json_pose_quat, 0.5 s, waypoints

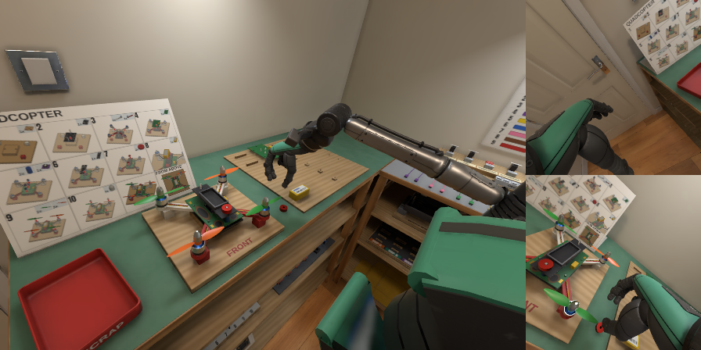R 420 -470 991, 0 0 -100, 100 -4 0, 32, tips 15 24 124, 24 70 125, 7 71 125, -10 41 65, -21 39 59. L 432 286 1086, 1 0 -100, -100 1 -1, 96, tips 15 12 123, 21 -106 124, 4 -106 125, -13 -107 122, -28 -104 102. Base. Head -46 26. Camera 127 -66 1305, 56 -64 -52, -71 -70 10
{"right": {"position": [0.420, -0.470, 0.991], "rotation": [0.001, -0.721, -0.693, -0.001], "gripper": 0.032, "thumb": [0.015, 0.024, 0.124], "index": [0.024, 0.070, 0.125], "middle": [0.007, 0.071, 0.125], "ring": [-0.010, 0.041, 0.065], "little": [-0.021, 0.039, 0.059]}, "left": {"position": [0.432, 0.286, 1.086], "rotation": [0.005, -0.705, 0.709, -0.002], "gripper": 0.096, "thumb": [0.015, 0.012, 0.123], "index": [0.021, -0.106, 0.124], "middle": [0.004, -0.106, 0.125], "ring": [-0.013, -0.107, 0.122], "little": [-0.028, -0.104, 0.102]}, "base": [0.000, 0.000, 0.000], "head": [-0.798, 0.455]}

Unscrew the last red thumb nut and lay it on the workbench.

{"right": {"position": [0.444, -0.315, 0.997], "rotation": [0.001, -0.776, -0.631, 0.000], "thumb": [0.015, 0.023, 0.124], "little": [-0.020, 0.039, 0.059]}, "head": [-0.796, 0.455]}
